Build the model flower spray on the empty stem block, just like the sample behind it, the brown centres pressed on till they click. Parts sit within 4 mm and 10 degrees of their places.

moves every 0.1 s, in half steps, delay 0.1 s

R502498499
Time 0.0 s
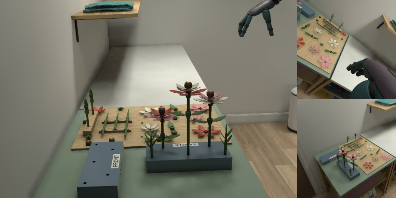C520 R607555589500600500400500508096t515488623i521606624m504606625r487607622l472604602e644428546

B504500501
B514498503
B527497506
B540496509
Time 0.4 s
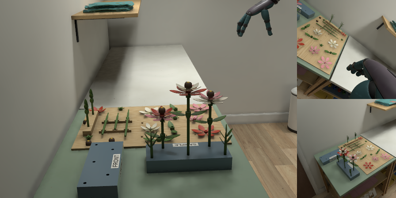C520 R603554589500600500400500507096t515488623i521606624m504606625r487607622l472604602e639428546

B551495512
B558494513
B561494514
B560494514
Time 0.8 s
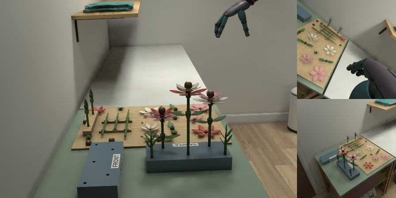C520 R576554590500600500400500504096t515488623i521606624m504606625r487607622l472604602e615428548

B557494513
B550495511
B540496509
B527497506
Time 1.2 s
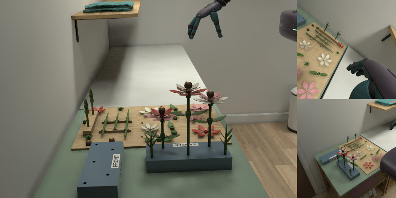C520 R551555590500600500400500500096t515488623i521606624m504606625r487607622l472604602e592428550

B513498503
hold
hold
hold
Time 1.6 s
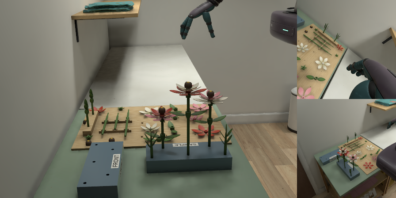C520 R549554590500600500400500500096t515488623i521606624m504606625r487607622l472604602e589428550

hold
hold
hold
hold
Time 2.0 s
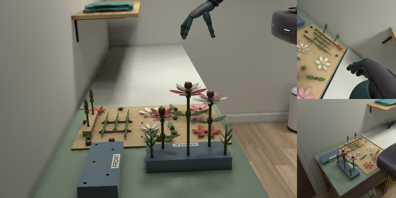C520 R548554590500600500400500500096t515488623i521606624m504606625r487607622l472604602e589428550

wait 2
Ri499500500m500490500r500497501
Ri497500500m500466493r500476499l501488505
Ri495500500m501445471r501442481l504457504
Ri495500500m502450457r502439455l507437481
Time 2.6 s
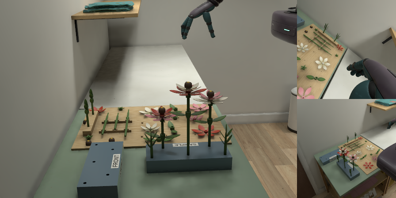C520 R548554590500600500400500500092t515488623i519606624m504583622r487592622l472597606e589428550

Rm502472461r503461449l506449456
Rm501491479r502489463l503476457
Rm501498492l500498474
Rm500500494l500501494
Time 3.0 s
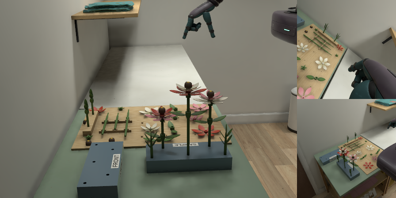C520 R548554590500600500400500500072t515488623i515605624m506544579r490540569l479538565e589428550

Rr500500498l501500498
Rl501500498
hold
hold
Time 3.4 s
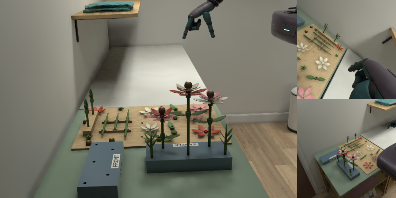C520 R548554590500600500400500500072t515488623i515605624m506544574r490540566l479539560e589428550

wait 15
R482500487496500500500t500502501i500496501
R458500473489500500500t500512502i500483502
R424500452481500501500t500512501i500483501
R399500438475500501500t500513501i500487501
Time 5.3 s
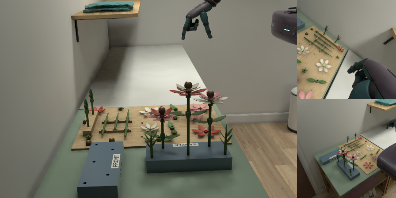C520 R542554586500600495400500500057t515495624i515591626m506544574r490540566l479539560e586429549

R380504426470500501500i500489500
R371510421468500499500i500488500
R368518418468500499500t500502498
R368524418468500501500t500507499i500488500
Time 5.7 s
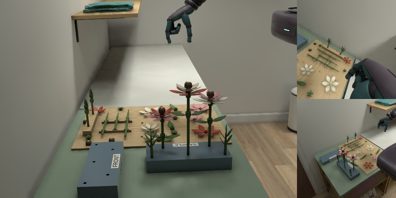C520 R520556572501597476400501500042t515504625i515578625m506544574r490540566l479539560e576434548

R369532419467500502500t500510500i500488500
R371538421467500502500t500511500i500489500
R374546422468500501500t500511500e428580514
R376552423468500501500t500510500
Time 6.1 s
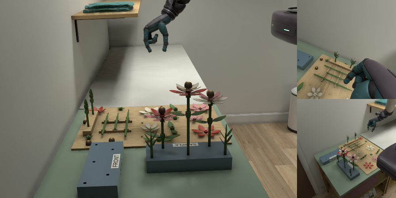C520 R497562558501591458400501499024t515516625i515565626m506544574r490540566l479539560e564446549

R382556425471500502500t500511500
R391556432473502502500t500504500i500499500
R413546445477502502500t500507498i501491497m500500499r500500499l500501499
R438534461484502502500t500505500i499500500m500500501r499500500
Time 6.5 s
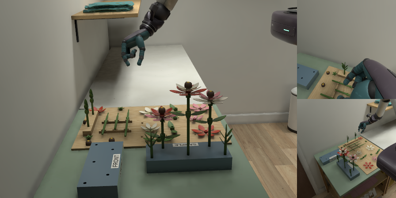C520 R478572545501582443400501499014t515525624i516563625m506544574r490540566l479539560e552462549

R466518479t500508498i500494498m500500499r500500499
Rt501513497i502490497m500500497r500500497l500500498
Rt500499500i500502500m500500501r500500501l500500501
Rt499497502i499507502m500500502
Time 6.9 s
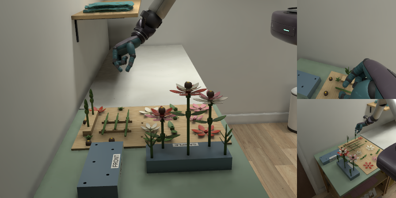C520 R473574542500580440400500499000t516536622i517554623m506544572r490540564l479539558e550466549

Rt499494502m500500502r500500502l500500501
hold
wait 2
R504496500
hold
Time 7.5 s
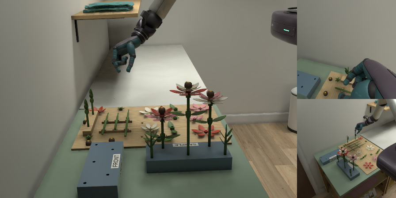C520 R473574542500580440400500500009t515530624i515564625m506544574r490540566l478539559e550466549

hold
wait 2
R502502499
R502510499e500514504
R502522499e500528504
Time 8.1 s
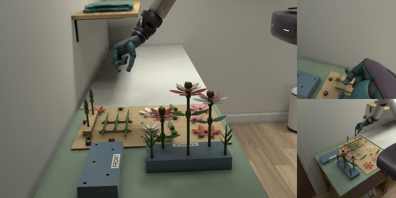C520 R474574542500580440400500500009t515530624i515564625m506544574r490540566l478539559e550466550

R502536499e501542502
R502548499e498554501
R502560499e496562501
R502564499e494566502
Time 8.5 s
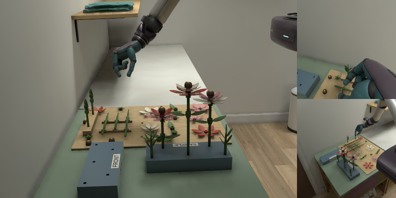C520 R474581542500580440400500500009t515530624i515564625m506544574r490540566l478539559e550474550

R502560499e496562501
R502554499e498558501
R502550499e500556500
R502554499e498558501
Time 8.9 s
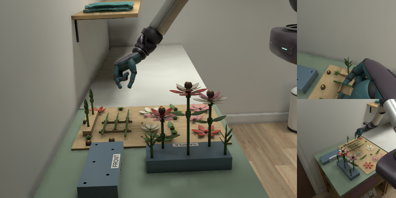C520 R474592542500580440400500500009t515530624i515564625m506544574r490540566l478539559e550485550

R502550499e497556499
R502550499e497554499
R502548499e497554499
R502550499e500554500
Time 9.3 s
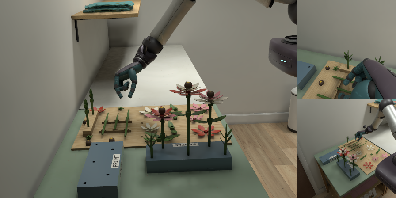C520 R473601542500580440400500500009t515530624i515564625m506544574r490540566l478539559e550494550

R502550499e500556500
R502552499e500558500
R502554499e498558501
R502552499e498556501
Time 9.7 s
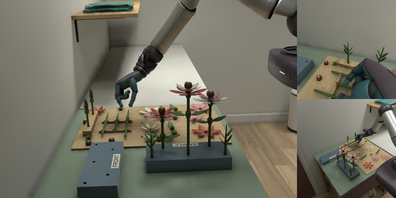C520 R474610542500580440400500500009t515530624i515564625m506544574r490540566l478539559e550503550

R502546499e499550498
R503534501e501542497
R502522499e501530497
hold
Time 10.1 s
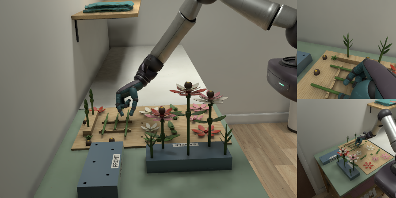C520 R474618542500580440400500500009t515530624i515564625m506544574r490540566l478539559e550511550

hold
hold
R502518499
R500536500498500501500
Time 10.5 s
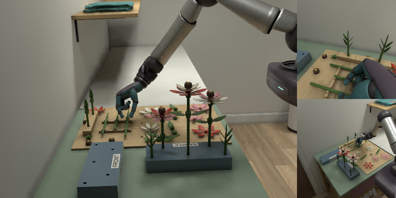C520 R473619542500580440400500500009t515530624i515564625m506544574r490540566l478539559e550511550

R500546500
R501542502
R503528501
hold
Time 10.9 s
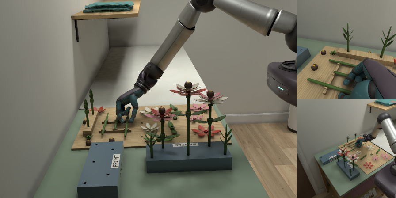C520 R473626542500580439400500499009t515530624i515564625m506544574r490540566l478539559e548517552

R500502500
hold
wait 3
Rt500504500i500495500
hold
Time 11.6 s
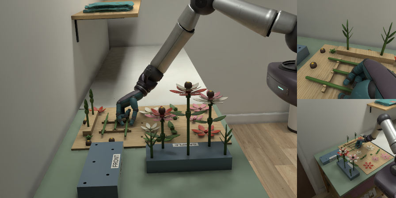C520 R473627542500580439400500500009t515530624i515564625m506544574r490540566l478539559e548518552

Rt500504500i500495500
Rt500504500i501495500
Ri501495500
Rt500504500i501495500
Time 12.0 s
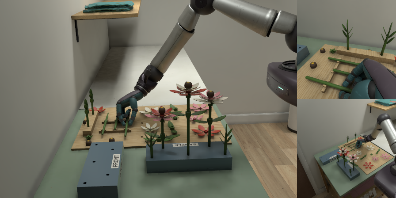C520 R473627542500580439400500500001t515535624i516557626m506544574r490540566l478539559e548518552

Rt500504500i501494500
Rt500503499i500496498
Rt501507497i501492496m500500497r500500498l501500498
Rt501510496i502490495r500500497
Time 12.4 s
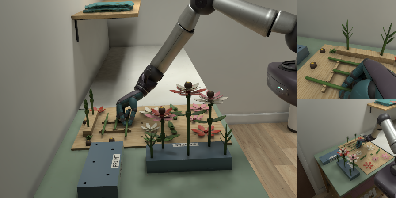C520 R473627542500580439400500500000t515536625i516555626m506544574r490540566l478539559e548518552

R502490499m500500497l501500497
R502476499t501510497m500500497r500500497
R505452490504498500500i501491497m500500497r500500497l501500498
R509428473514496503500m500500497l500500498
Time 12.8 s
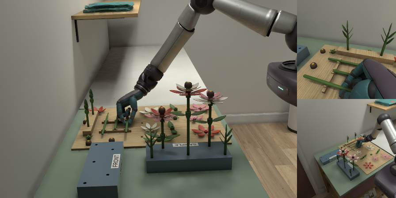C520 R473625542500580439400500500000t515537624i517554625m506544570r490540562l479539556e549515551

R515408449529492508500m500500497r500500497l500500498
R522398423544490513500t502510497i502490497m500500497l500500498
R527394402553486516500m500500497r500501497l500501498
R531394392558486517500i501490496m500500497l500501498e576374401
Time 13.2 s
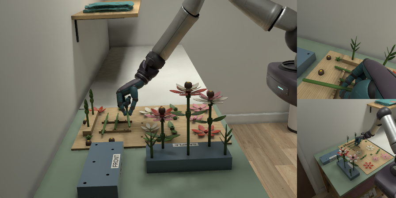C520 R475610534498589455400495495000t515537624i517554625m506544566r490540559l479540554e556495538

R533394391560484516500l500501498e585386403
R533396391561484515500m500501498r500501498
R531398392561484515500
R529400391560486518500e591434401
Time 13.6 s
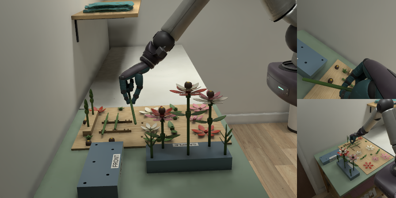C520 R480592516491599488402489483000t515537624i516553625m506545563r490541557l478541552e571477522

R525412396558486517500r499502499l500501499e581452388
R519428403553488514500e568472386
R510442408550488513500e550486406
R493454402551488515500t501508497i501492497e528502421
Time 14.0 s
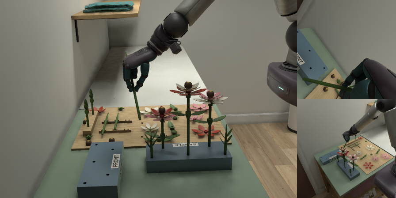C520 R484578500481596521405488471000t515537624i516553625m506545563r490543556l478542551e584470503

R477466395553486516500t501505499i500496499e505518419
R453492387555486515500t501504499i500497499m500499501r500500502l501499501
R431520387553486516500m500499502r500499502l501499502
R415548395546488514500i501495499m500499503r500499503
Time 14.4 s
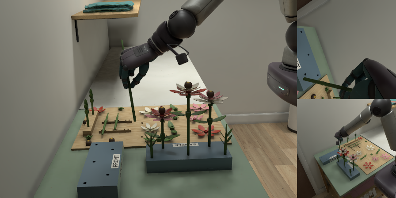C520 R478573482470583548409490460000t515537624i516554625m506545564r490543557l478541551e581476489

R407566407539490513500t501506498i501494498m500500502r500499501
R407572420534492511500t501507498i501492497m500501500
R413572430529492508500t501508498i501491497m500501498r500501499l500501499
R436564450520494507500t502509497i502491497r500501498
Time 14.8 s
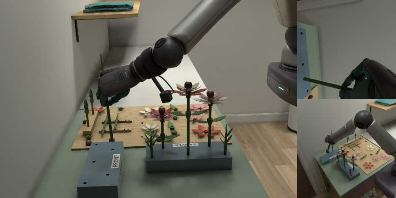C520 R462583467462567564412495453000t515537624i516554625m506545565r490542558l479541553e568495474

R460554473513496506500t502510496i502490496m500500498
R483536489l500500499
Rt501506498i501494498
R501504502t500503499i500498499
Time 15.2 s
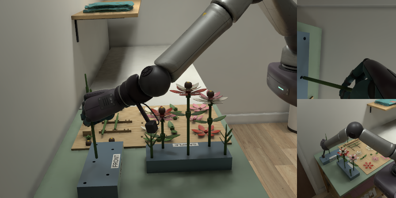C520 R455592461459560568413497451000t516538623i517553625m506545563r490543557l478542551e564505470

Rm500499502r500500501l501500501
Rr500499502l501499502
Ri500496499m500499503
hold
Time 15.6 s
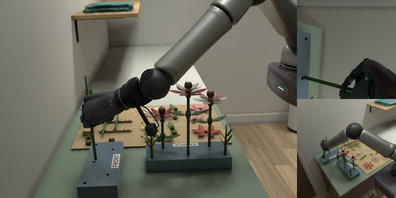C520 R455592461459560568413496450000t516538623i517554625m507544565r490542558l479541552e564505470

hold
R501498504
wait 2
R501500504501500502500
R504502505507500506500
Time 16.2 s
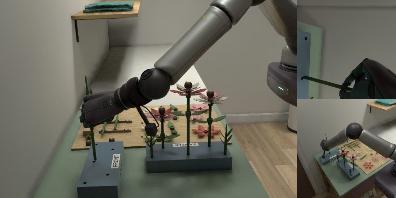C520 R454592461459560568413496450000t516538623i516554625m507544566r490542558l479540553e564505470

R504506505510500509500
R504510505511500511500
R503512503
R501512504504500505500
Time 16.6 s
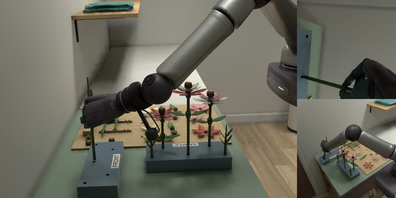C520 R455593462456555571413495450000t516538623i516553625m507544566r490542558l479540553e565508466

R503512503
R501512504501500502500
R503510501
R503510501
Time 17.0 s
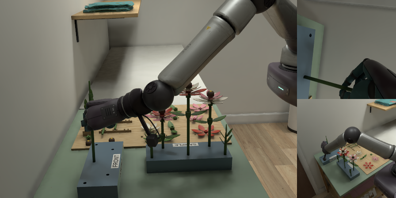C520 R455596462455553572413494450000t516538623i516553625m507544566r490542558l479540553e565510465

R503512501
R501512504r500500501l500500501
R501512504t500505499i501495498
R501512502t500506499i501494498m500501499r500501499l500501500
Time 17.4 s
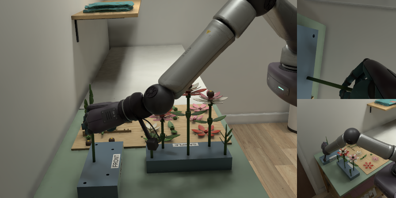C520 R455598462455553572414494450000t516538623i516553625m507544566r490542559l478540553e564512464

R503512501m500501498l500501499
R503512501i501494498r500501498l500501498
R503512503t500504499i501495499
R503512503t500503499i500497499l501500500
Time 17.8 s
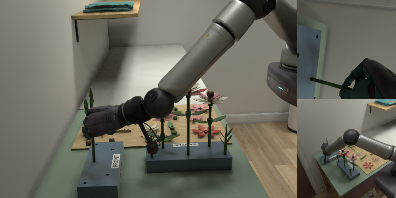C520 R455600462455553572414494450000t515538624i517553625m507545565r490543558l478541552e564514463

R503512501m500499501r500499501l501499501
R503512501i501495498
R503510501t501504499i501494498
R503498501t501506498i501492497
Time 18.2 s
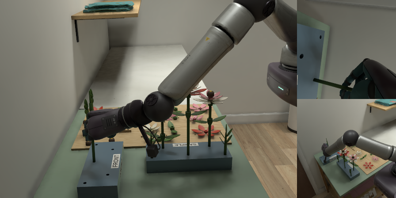C520 R454603462455553572413494450000t514538624i516553625m507544566r490542558l479541553e563515463

Rt502506498m500501499r500501499l500501499
Ri501492497m500501498r500501498
hold
Rm500500498l500500499
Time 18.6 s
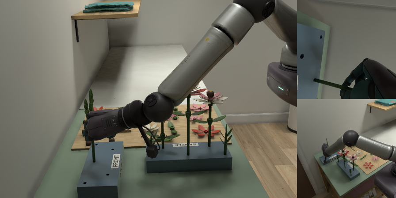C520 R454603462455553572413494450000t515539623i516553625m507545563r490543557l478541552e563515463

hold
Ri501493498m500500499l500500499
R504496500t501502499i501497499l500501500
Rt500499500i500501500m500500501l500500501
Rt500497500i500503500
Rt500495500i499504499
Rt500490500i498511499m500499503r500499502l501499502
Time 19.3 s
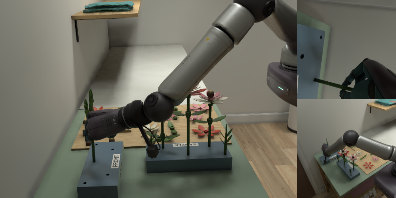C520 R455602462455553572414494450000t515536623i516556625m507545564r490543557l478541552e564515463

Rt500493501i498512500m500498504r500497504l501498503
Rt500495501i499508501m500497505r500498506l500499502
Ri500502501m500500507r500500504l501498503
Rr500500503l501498503
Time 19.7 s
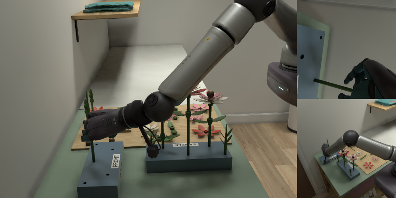C520 R455602462455553572414494450011t515529624i515567626m507542570r490540562l478540555e564515463

R503498501r500500502
R507498495m499500502r500499503l500500502
R513496484
R523480470m500500501
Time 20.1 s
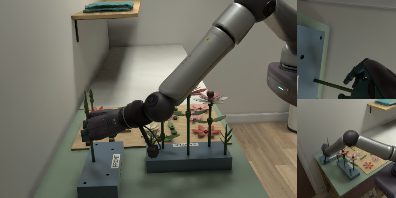C520 R455602461455553572414494450011t515528624i515566626m506543574r491540565l479538558e564515463

R530458456l500501501
R527418464
R517380483
R506350498l500500501
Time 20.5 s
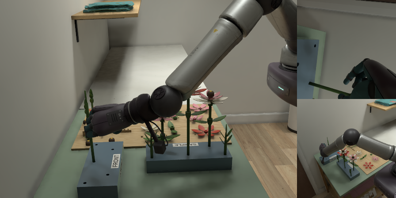C520 R459591455455553572414494450011t515528624i515566626m507543574r490540566l479539559e569507463

R501340508
R497338514497502499500
R496338523493502498500
R490346547483506496500
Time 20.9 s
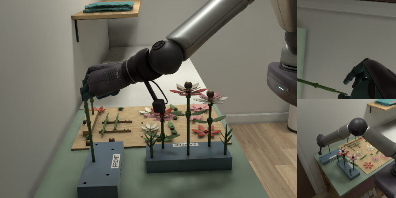C520 R459564456455554571413493451011t515528624i515566626m507543574r490540566l479539560e574491472

R484356570474510493500
R473380604462516491500
R466406629453520488500
R462436647444522487500e478466622
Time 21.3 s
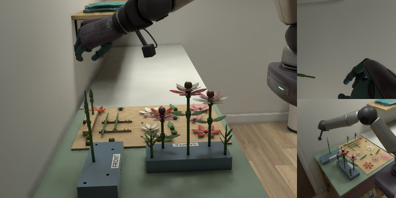C520 R455543471464570562409489460011t515528624i515566626m507543574r490540566l479539560e575480489

R461460656439522485500
R461478661437524486500
R459490661439524485500
R459502661439524485500
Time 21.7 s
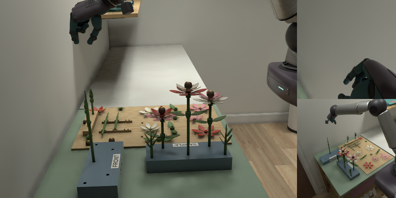C520 R448538497479591536404486478011t515528624i515566626m507543574r490540566l479539560e570478510

R459516661439524485500
R463540655441522486500
R466566646446520486500
R474598617456516491500
